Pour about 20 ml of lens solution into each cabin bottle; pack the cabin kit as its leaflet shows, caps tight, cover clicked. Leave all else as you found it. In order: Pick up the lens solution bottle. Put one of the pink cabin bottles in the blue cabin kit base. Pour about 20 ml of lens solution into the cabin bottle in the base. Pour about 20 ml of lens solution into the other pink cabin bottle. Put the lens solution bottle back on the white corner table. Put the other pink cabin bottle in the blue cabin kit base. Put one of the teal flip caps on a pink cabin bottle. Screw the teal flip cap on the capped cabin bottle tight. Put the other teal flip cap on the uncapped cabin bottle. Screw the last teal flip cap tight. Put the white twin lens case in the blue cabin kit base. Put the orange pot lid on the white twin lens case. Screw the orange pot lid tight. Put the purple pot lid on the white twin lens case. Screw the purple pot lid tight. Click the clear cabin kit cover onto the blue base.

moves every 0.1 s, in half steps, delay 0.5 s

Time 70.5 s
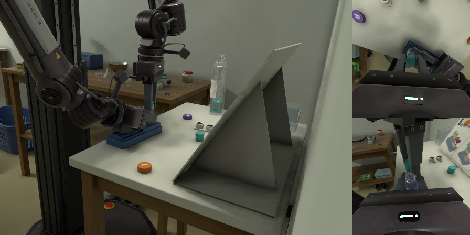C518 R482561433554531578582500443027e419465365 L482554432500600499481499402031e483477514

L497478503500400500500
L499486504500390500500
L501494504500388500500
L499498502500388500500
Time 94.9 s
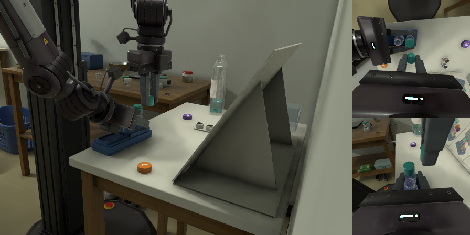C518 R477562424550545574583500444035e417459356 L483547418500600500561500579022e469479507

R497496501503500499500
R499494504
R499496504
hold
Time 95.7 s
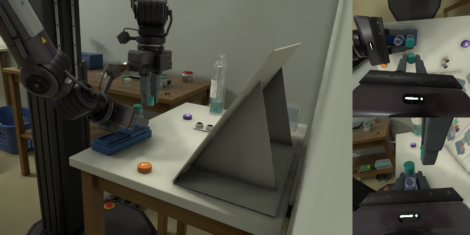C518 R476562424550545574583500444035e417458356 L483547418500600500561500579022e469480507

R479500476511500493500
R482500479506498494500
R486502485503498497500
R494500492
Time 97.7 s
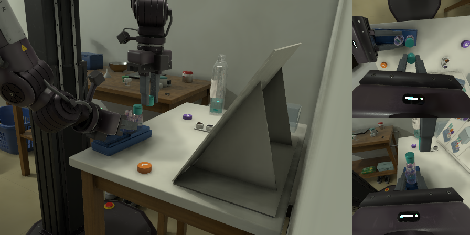C518 R471561417552537577583500444026e413459356 L483547418500600500561500579022e469479507

R506500513
hold
hold
L499494502498484499500
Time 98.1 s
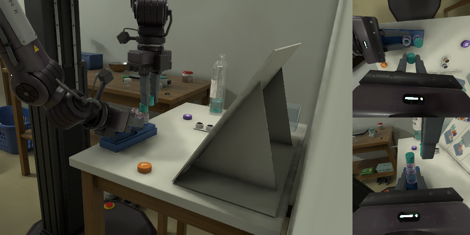C518 R475561423552537577583500444026e415460358 L483547418500600500561500579022e469479507

L501486504498464499500
L501480509500440500500
L500474513500418500500
L497476520500406500500
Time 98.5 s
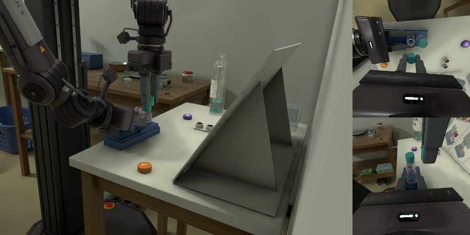C518 R476561425552537577583500444026e416461359 L483547418500600501561500579022e469479507

L493484527500404500500
L490492530500404500500
L487500531500404500500
L486506527498410499500
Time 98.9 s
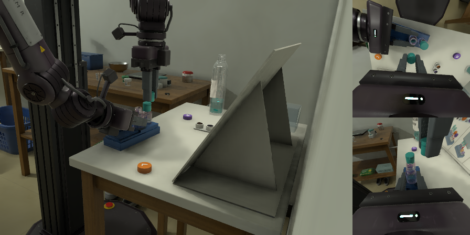C518 R476561425552537577583500444026e416461359 L483543419500600500521500598022e468479509

L484508522498422499500
L485508512500446500500
L491508501500470500500
L495504496500486500500
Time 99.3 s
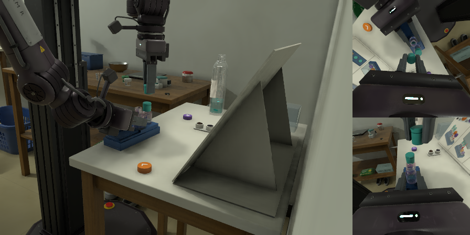C518 R476561425552537577583500444026e416461359 L482541425500600500456500590022e467479512

L498502499500494500500
L499500502
hold
L499498502500500500500
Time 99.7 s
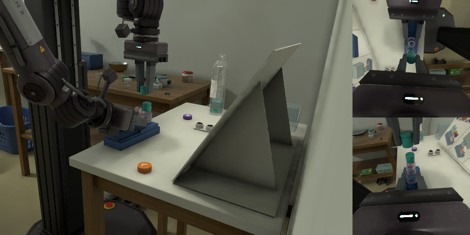C518 R476561425552537577583500444026e416461359 L478543428500600499417500556022e466479514

hold
L499500502
hold
hold
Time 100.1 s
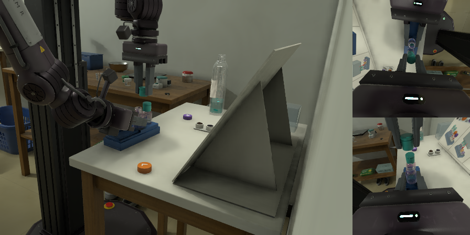C518 R476561425552537577583500444026e416461359 L478543427500600499415500553022e465479513

hold
L494504494
L488510485500498500500
L485514482
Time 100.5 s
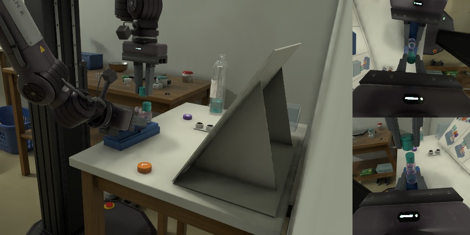C518 R476561425552537577583500444026e416461359 L478543427500600500415500553022e465479513

L487520483500498500500
L491520490
L496516501
hold
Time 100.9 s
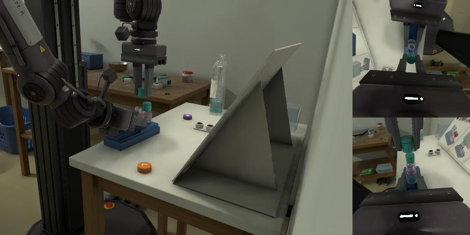C518 R476561425552537577583500444026e416461359 L477544426500600499415500553022e465479513

L501500503
hold
hold
L499502502
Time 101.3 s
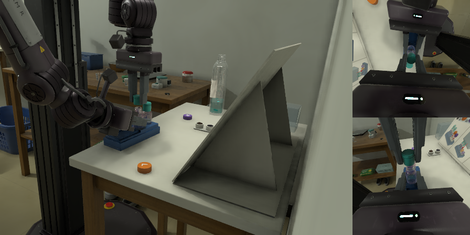C518 R476561425552537577583500444026e416461359 L475548423500600500414500552022e463479508

L499506502501500498500
L499508502
L499510502
L499512502
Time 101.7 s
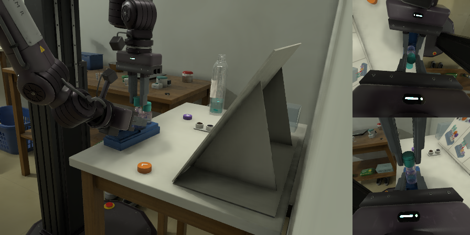C518 R476561425552537577583500444026e416461359 L475549423500600500414500552022e462479508

L499514504
hold
hold
L499510502
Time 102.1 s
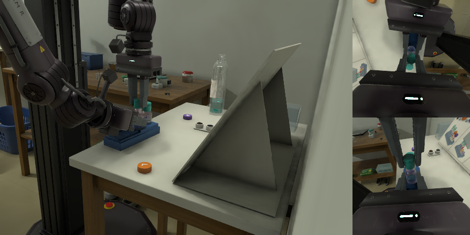C518 R476561425552537577583500444026e416461359 L475551423501600500414500552022e462479507

L498506499
L500504500
L502504501
L503504503
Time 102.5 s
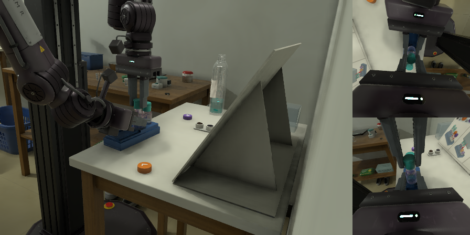C518 R476561425552537577583500444026e416461359 L475551423501600500414500552022e462479507

R501500504498500499500
L502504505
L502504507
L499504508
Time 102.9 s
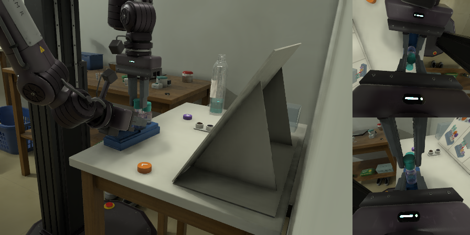C518 R476561424552537577583500444026e416461359 L475551423500600501414500552022e462479507

L496504505
hold
L495504502
L496504501
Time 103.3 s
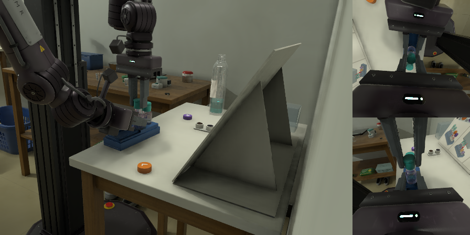C518 R476561425552537577583500444026e416461359 L475551423500600500415500552022e461479507

L498504499
L499504502
L501506503
L501510504
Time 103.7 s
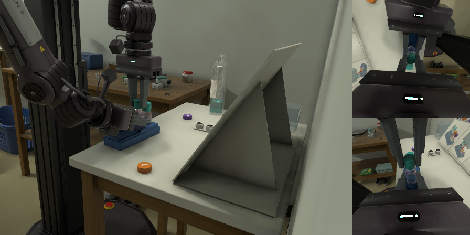C518 R476561425552537577583499444026e416461359 L475551423501600500414501552022e462479508

L501514504
hold
hold
L501502504
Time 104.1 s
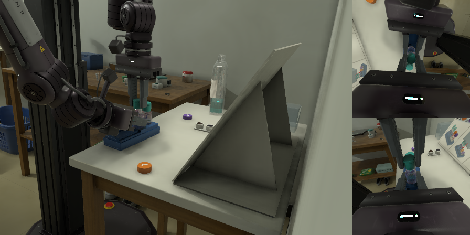C518 R476561425552537577583500444026e416461359 L475551423501600500414500552022e462479507

L501488504
L506474513
R499500502 L510466520
L511472523
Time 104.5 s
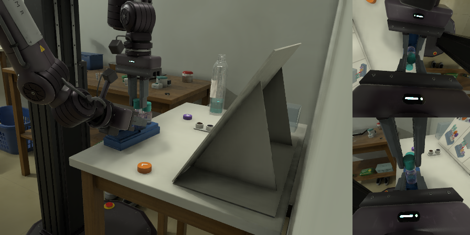C518 R476561425552537577583500444026e416461359 L475551423501600500414500552022e462479507

L510480520
L506488515
hold
hold
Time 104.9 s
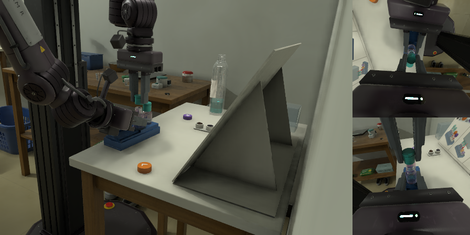C518 R476561425552537577583500444026e416461359 L476547424501600500414501552022e463479509

hold
hold
hold
hold
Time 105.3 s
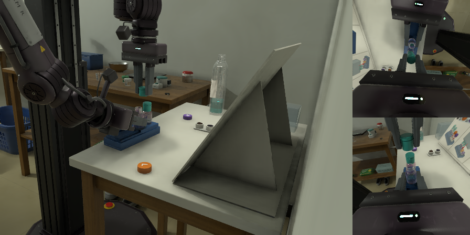C518 R476561425552537577583500444026e416461359 L478543428501600500414500552022e466479513

hold
hold
L496504494
L490510486499498502500
